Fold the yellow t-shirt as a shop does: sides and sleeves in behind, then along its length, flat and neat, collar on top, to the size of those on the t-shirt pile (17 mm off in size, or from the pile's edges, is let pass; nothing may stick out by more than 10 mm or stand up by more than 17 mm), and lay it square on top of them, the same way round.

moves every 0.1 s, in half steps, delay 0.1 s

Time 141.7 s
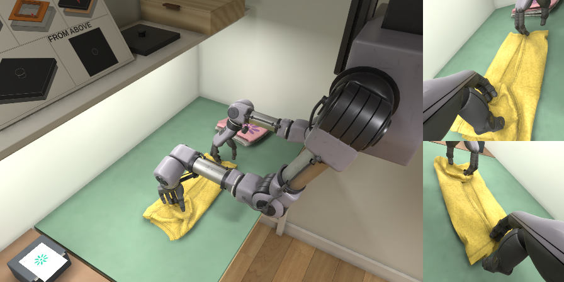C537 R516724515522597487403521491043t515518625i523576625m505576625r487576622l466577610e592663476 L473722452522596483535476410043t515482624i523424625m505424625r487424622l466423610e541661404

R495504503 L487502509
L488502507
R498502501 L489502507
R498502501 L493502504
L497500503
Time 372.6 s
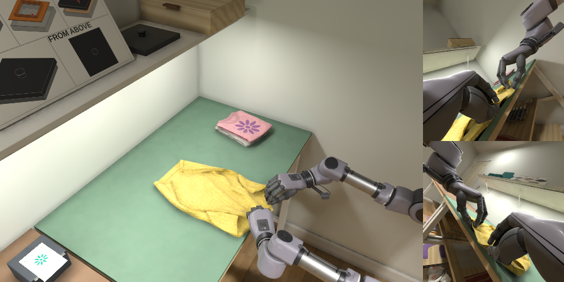C537 R556728459438577484426436481004t515539623i521558625m505558625r488558621l470558610e669699428 L544728439495574567506567426003t515460623i521442625m505442625r488442622l470443609e613696347

Ri501508500r499508500l499506500 L502500501i501492501m500492500r499492500l498490500
Rl498508500 Lt500505500l499493500
Li500497500r500497500l499494500
hold
hold
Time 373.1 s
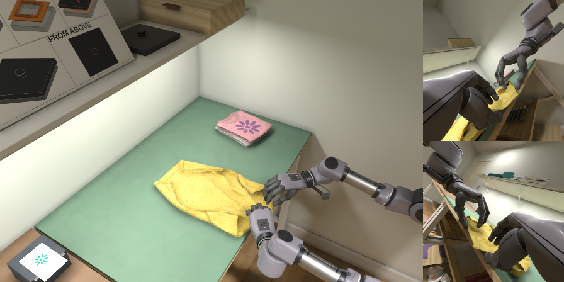C537 R556728459438577484426436481024t515527624i522566625m505566625r487567622l468567609e669699428 L544728439495574567506567426024t515473624i522434625m505434625r487433621l468433609e613696347

Rt500498500i500502500m500503500r500502500l499502500 Lm500499500
R502500499t500497500i500503500r500503500l499503500 L503500497t500503500i500497500m500497500r500497500l499497500
R509500497 L507500492t500501500i500499500m500499500r500499500l500499500
R516500496t500496500i500503500m500503500r500503500l499503500 L509500484t500504500i500496500m500496500r500496500l499496500
R522500496 L512500481t500501500i500499500m500499500r500499500l500499500
R524496497i500503500m500503500r500503500l499503500 L513496479t500504500i500496500m500496500r500496500l499496500
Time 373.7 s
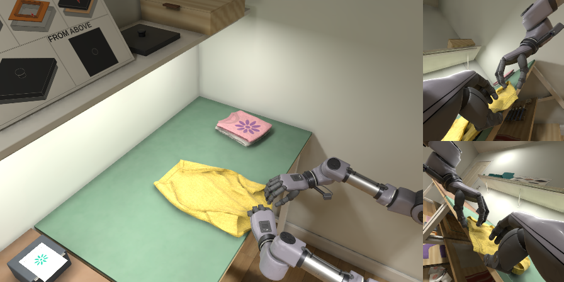C537 R558728458438577484426436481031t515524624i523570625m505570625r487570622l467571609e671700428 L545727437495574567506567426030t515475624i522431625m505431625r487431622l467430609e614697346

R521496498 L512496481
R515494498 L508494486
R506492500 L502494492
R504488501 L499488496
R503484503 L500484494
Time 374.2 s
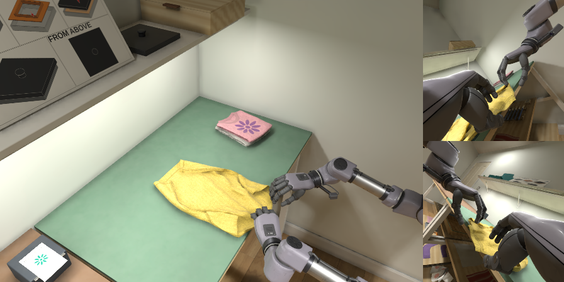C537 R562726458438577484426436481035t515522624i523572625m505572625r487573622l466573609e675701426 L547726433495574567506567426036t515478624i523428625m505428626r487427622l466427609e618699342

R505480504 L500478492
R507478504501500498500t500498500i500501500m500502500r500501500l500501500 L497476491498500499500t500501500i500499500m500499500r500499500
R504476507502498494500 L491476489492500500500t500502500m500498500l500499500
R501476511503498490500t500497500i500502500m500502500r500502500l500502500 L487478488487498500500t500501500m500499500
R498476512505498485500t500496500i500503500m500503500r500503500l499503500 L484478489482498499500t501504500i500497500m500497500r500497500l499497500
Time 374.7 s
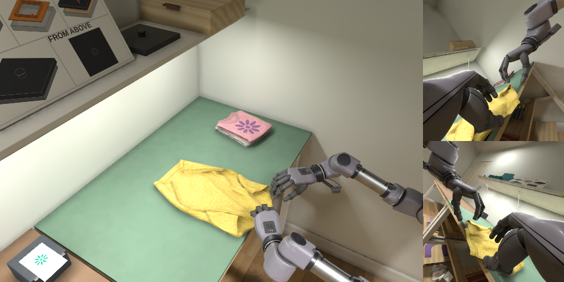C537 R564720459440579484424438480038t515521624i523573625m505574625r487573622l466574609e676701427 L546720430495577564506564424038t514479624i523427625m505427626r487427622l466426609e618700342

R498478512506498479500m500502500 L481478488476496497500t501501500i500499500m500499500r500499500l500499500
R498480514507498477500t500496500i500504500m500504500r500504500l499504500 L479480487473496498500t500504500i500496500m500496500r500496500l499496500
R498484514507496477500t500498500i500502500m500502500r500502500l500502500 L481482488473496498500t500501500i500499500m500499500r500499500l500499500
R497490510505498483500t500497500i500503500m500503500r500503500l499503500 L486488492480498498500t500504500i500496500m500496500r500496500l499496500
R498494508503498490500 L491494495488500498500
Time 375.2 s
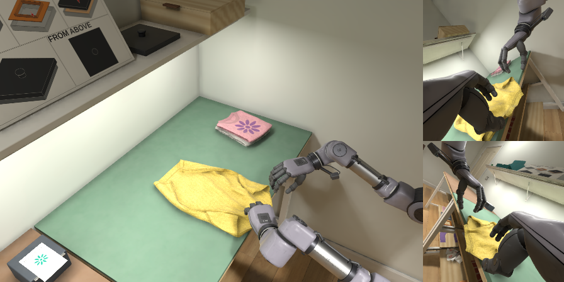C537 R564716463456589488414455475046t515516624i523578625m505578625r486578622l465578609e668699429 L541715426495589546510546412044t515483624i523424625m505423626r487423622l466423609e615697347

R499498502 Lt500503500
R500498500501500498500 L500500500498500499500
hold
R500500500
B501500500
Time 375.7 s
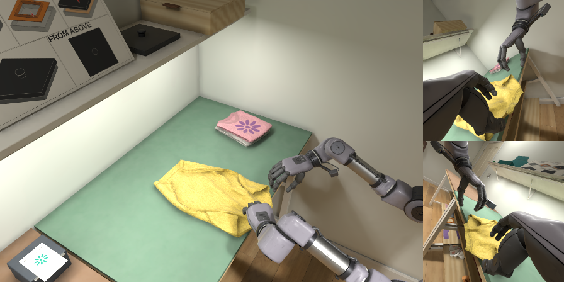C537 R564715463459591488413458474050t515515624i523579625m505579625r486579622l465580609e665698429 L540715425495591542510542410050t515486624i523421625m505421626r486421622l465420609e614696349

B510499500
B525498500
B539496500
B545496499
L497498503 B542496499
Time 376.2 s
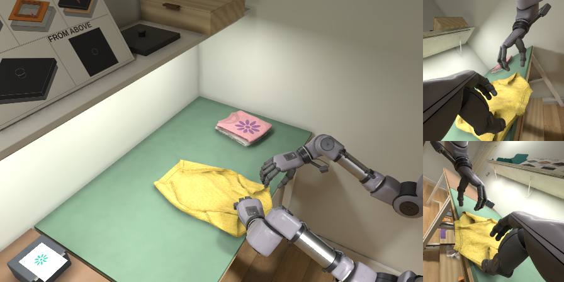C537 R552715472459590488413457474050t515514624i523579625m505579625r486579622l465580609e654698438 L529715435495590542510543410050t515486624i523421625m505421626r486421622l465420609e602696357

B529497500
hold
hold
hold
hold
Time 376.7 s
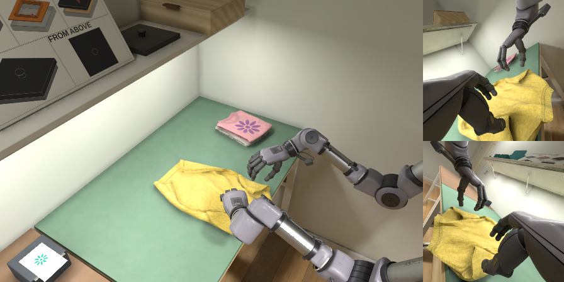C537 R547715476459591488413458474050t515514624i523579625m505579625r486579622l465580609e648697443 L523715439496591542510542410050t515486624i523421625m505421626r486421622l465420609e596696362

hold
hold
hold
R500500500501498498500i500501500m500501500r500501500 L500500500498502499500t500501500i500499500m500499500r500499500l500499500
R496498499501496496500t500499500r500502500l500501500 L498498501496502499500
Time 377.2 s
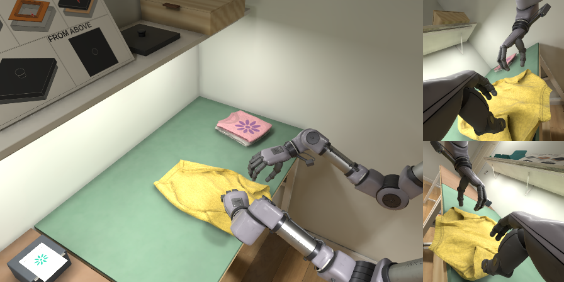C537 R547715476460591488413458474050t515514624i523579625m505579625r486579622l465580609e648697442 L524715439496591542510542410050t515486624i523421625m505421626r486421622l465420609e596696362

R492498500502494492500t500497500i500503500m500503500r500503500l499503500 L495498503492504500500t500503500i500497500m500497500r500497500l499497500
R490502497503490488500t500498500i500501500m500501500r500501500l500501500 L495500503490506499500t500501500i500499500m500499500r500499500l500499500
R488500497504488487500t500495500i500504500m500504500r500504500l499504500 L493500504485510500500t500504500i500496500m500496500r500496500l499497500
R488500497507486483500t500499500i500501500m500501500r500501500l500501500 L491500503482512499500t500501500i500499500m500499500r500499500l500499500
R486500498508484481500t500496500i500504500m500504500r500504500 L491502503479512500500t500504500i500496500m500496500r500496500l500498500
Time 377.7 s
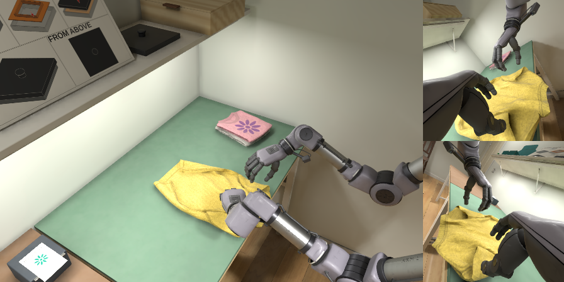C537 R545715476469594488412467466056t515511624i524582625m505582625r486583622l464584609e643695444 L522715439499594533504533406056t515488624i524418625m505418626r486418622l464417609e593693365

R487502496508482481500t500499500i500501500m500501500r500501500l500500501 L491504503479512500500t500501500i500499500m500499500r500499500
R488504497508482481500t500496500i500504500m500504500r500504500l499504500 L493504504479512500500t500504500i500496500m500496500r500496500l499496500
R488506498510484482500t500499500i500501500m500501500r500501500l500502500 L493504504481512501500t500501500i500499500m500499500r500499500l500498500
R490506499510486482500t500496500i500504500m500504500r500504500l499503500 L493506504481512501500t500505500i500496500m500496500r500496500
R492506500509488484500t500499500i500501500m500501500r500501500l500501500 L493508502480510503500t500502500i500499500m500499500r500499500l500499500
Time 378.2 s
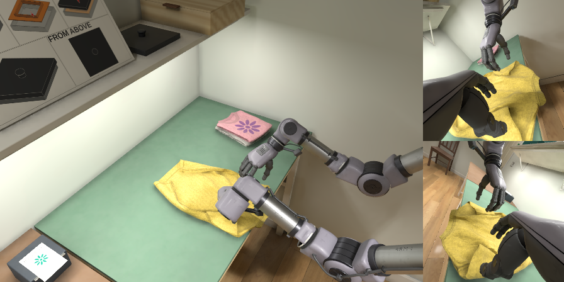C537 R542717475488599492415485450063t515508624i524586625m505586625r486586622l464586609e631687446 L520717439501599515493515401062t515492625i524415625m505414626r486414622l464414609e586687372

R494508500510488486500t500496500i500504500m500504500r500504500l499503500 L494510500482510503500t500505500i500495500m500496500r500495500l499496500
R494512500510488486500t500500501i500501500m500501500r500500499l500499500 L494512500482510503500t500501500i500498500m500498500r500498500l500500501
R495516503511490484500t500496500i500503500m500503500r500503500l499503499 L492514500482510503500t500504500i500495500m500495500r500495500l499497499
R496516505510490486500t500499500i500501500m500501500r500501500l500501500 L494516500482510503500t500502500i500499500m500498500r500498500l500498499
R498520506509492490500t500496500i500504500m500504500r500504500l499506498 L496520499487508502500t500505500i500496500m500495500r500495500l499494498
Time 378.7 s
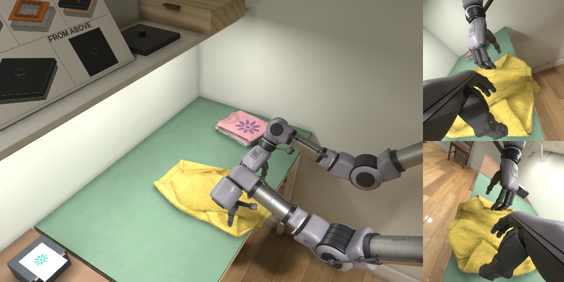C537 R541720476503600502420504440071t515504624i524590625m505590625r485590622l463588609e622679447 L518720439499600496483496402073t515497625i525409625m505409626r485409622l463410609e580679379

R501522504507494492500t500494500i501506500m500506500r499506500l499507497 L498522499491506502500t500507500i501493500m500493500r499493500l499494498
R499520502t500491500i501509500m500509500r499509500l498508497 L498520499t500510500i501491500m500490500r499491500l498493497
R500516500t500490500i501509500m500511500r499508500l498509496 L498516501498500501500t501511499i501489500m500489500r499490500l498492496
R500514500t501489499i501510499m500511500r499510500l498508496 L500514500t501509499i501492499m500491500r499491500
R500512500r499508500 L502510501500500500500l499495497
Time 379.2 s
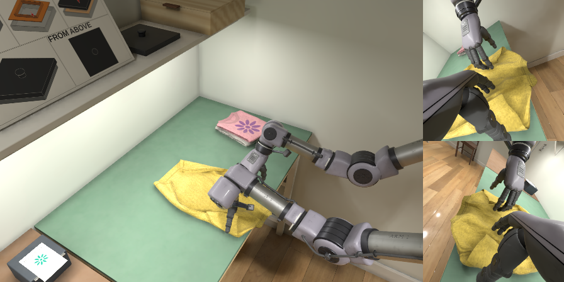C537 R541725477507600505422508438093t514493624i525600625m505601625r485599622l461598605e621677448 L517725438498600491480491402096t515509624i526398625m505397626r484398622l461402605e579677380

R500508500 L501508498
hold
L500502500
hold
hold
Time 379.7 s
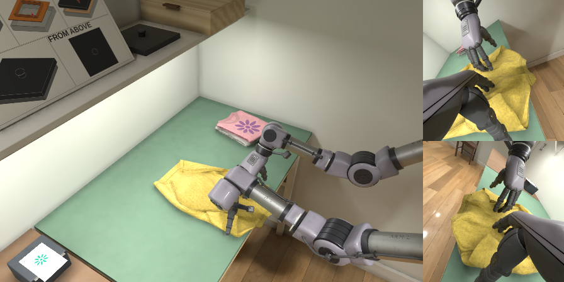C537 R541726477507600505422508438096t515488623i526606624m505606625r484606622l461600604e621677448 L517727438498600491480491402096t515512622i526395624m505394626r484393622l461401605e579677380

L500500500
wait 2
R501500502502500499500 L499500498498500499500
R503500505503500497500 L497498495496500501500
R502498507504500495500 L494496492496500501500
R505496510504500495500 L492496491493500502500
R507496512506500493500 L489498486491500502500
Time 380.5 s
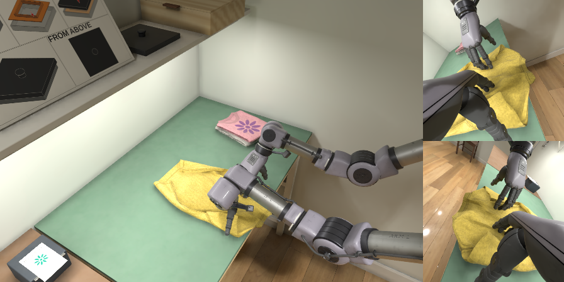C537 R542726478509599507422512438096t515488623i526606624m505606625r484606622l461600604e620677448 L517726437498599489480488403096t515512622i526395624m505394626r484393622l461401605e579677380

R508496517507500492500 L491496487489500501500
R508494517507500492500 L489494482489500503500
R509494517507500490500 L487494481489500503500
R511496518507498490500 L487496480487502502500
R509494517509498490500 L487494481487502502500
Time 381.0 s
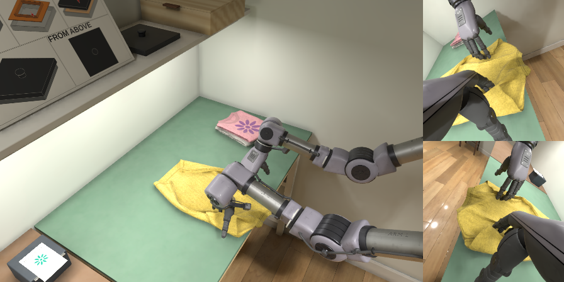C537 R545725483517598513424522439096t515488623i526606624m505606625r484606622l461600604e619674449 L513725432496598479480478404096t515512622i526394624m505393626r484393622l461401605e577675381

R511492520509498490500 L485494481487504502500
R511496520507496490500 L486496477489504503500
R512498522507496492500 L484496476491504503500m500501500
R512496522506496495500 L485498475491504502500m500503500r500501500
R514498523504496495500 L483500474493502502500m500504500
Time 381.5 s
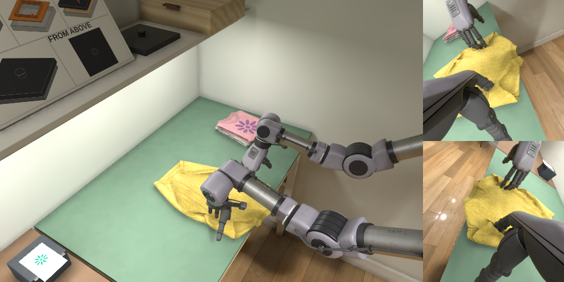C537 R548723488524595521428532439096t515488623i526606624m505609625r484606622l461600604e617671451 L509723427493595469477469408096t515512622i526394624m505391625r484393622l461401605e574672382

R515500525m500495501 L483500472495502503500
R515500527503498497500m500492502 L482500470495502503500m500509502
R515498525m500490502 L483502472496502501500m500511502
R513498525502498499500m500487503 L483502472m500515503
R513502525m500483503 L483502474496500501500m500520504
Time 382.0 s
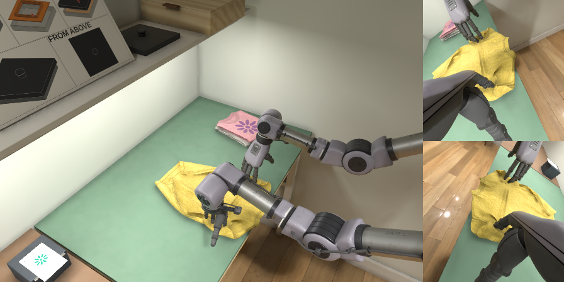C537 R551723494526594522431534437096t515487623i526606624m505618622r484606622l461600604e617670454 L506723421491594467475466409096t515512622i526394624m505381622r484394622l461401605e571671379

R512502522503500497500m500478504 L484502476m500524505
R511500518m500474505 L487502481m500528505
R508500515m500469505 L489502482m500532505
Rm500466505 Lm500535505
R509502513m500463505 Lm500538505
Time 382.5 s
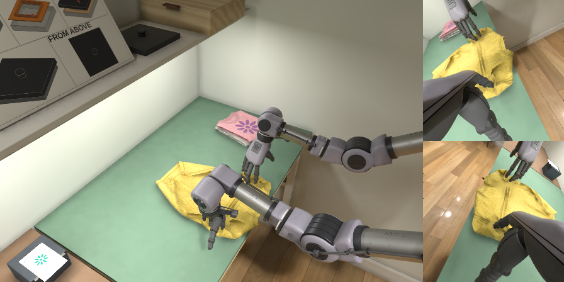C537 R552723496525594522432534435096t515487623i526606624m505622621r484606622l461601604e617670456 L504723418491594468473467410096t515512623i526394624m505379621r484394622l461401605e569670378

Rm500461505 Lm500540504
R509504513505504497500m500458504 Lm500543504
Rm500456503 Lm500545503
Rm500455502 Lm500545503
Rm500456502 Lm500544502
hold
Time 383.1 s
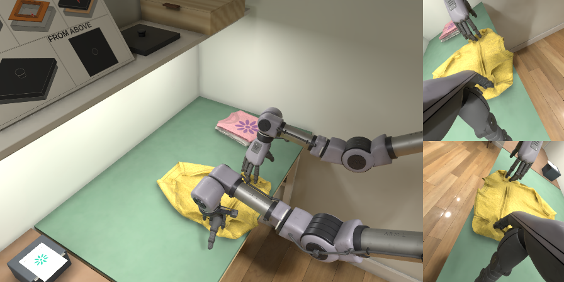C537 R551723496525594522432533435096t515487623i526606624m505617622r484606622l461601604e617670456 L504723419491594468472467410096t515512623i526394624m505383623r484394622l461400604e569670378

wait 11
R511502514 L492504485
R509502511505506497500 L493504488
R506502508504504499500m500458501 L495502490497494503500
R505500506502504501500 L498500493499494502500
R503498503502504501500 L499498496499494502500
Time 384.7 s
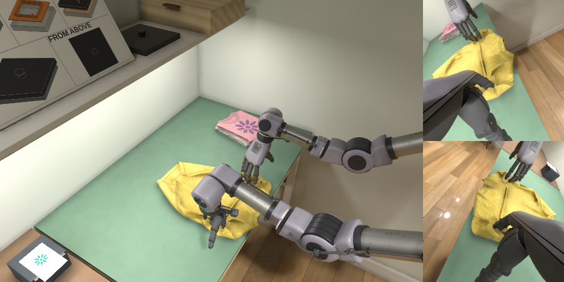C537 R551723495524595522432532434096t515488623i526606624m505614624r484606622l461601604e618670456 L505723420491595469472468409096t515512623i526395624m505386624r484394622l461400604e570670378

R501494502502506501500 L499494498499496502500
R503488503499506502500 L497488495502496501500
R505484506499504504500 L496484493504494501500
R508480509496506505500 L495482488506492500500
R511480512496508507500 L496480484506492500500
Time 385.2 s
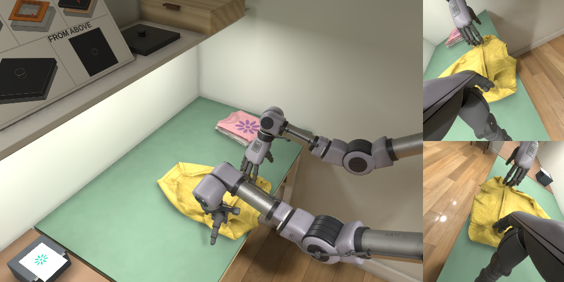C537 R550720493519596518430526434096t515488623i526606624m505605625r484606622l461601604e619672455 L506720422493596475473474408096t515512623i526395624m505395626r484394622l461399604e571672377

R513484512496508505500m500471499 L494482484506492500500
R511490514499508502500 L494490486504492501500m500530499
hold
R507500511502504499500m500472499 Lm500529499
L491500489496496501500
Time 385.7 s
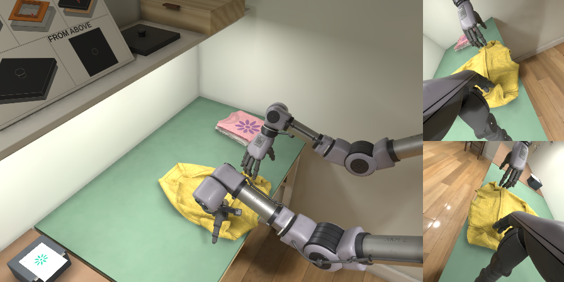C537 R550716492515598512426519435096t515488623i526606624m505604626r484606622l461601604e621674457 L507716421495598482475481405096t515512623i526395624m505396626r484394622l461399604e571675374

Rm500473499 Lm500528499
hold
hold
Rm500474500
Lm500527499
Rm500475500
hold
Lm500526499
hold
Rm500475500
Lm500525499
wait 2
Rm500476499 Lm500525500
hold
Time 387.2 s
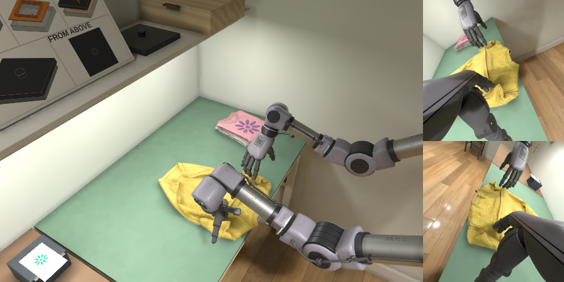C537 R550716492514598512426519435096t515488623i526606624m505606625r484606622l461601604e621674457 L507716421496598481475481405096t515512623i526395624m505394625r484394622l461399604e571674375

hold
Rm500475500
hold
Lm500524500
hold
hold
hold
hold
hold
hold
hold
Lm500523500
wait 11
Lm500524501
hold
hold
hold
hold
hold
hold
Lm500525500
hold
hold
hold
Lm500526500
hold
hold
hold
hold
hold
hold
hold
hold
Lm500526500
hold
Lm500527500
hold
Rm500475501
hold
hold
hold
hold
hold
Rm500474500
hold
hold
hold
R506502508 L496502493499496502500
R503502505500504500500 L497504495
R500504500497504503500 L500506500504496501500
R499506498496502505500 L503506505506496500500
R498508493496502507500 L505506506509496498500
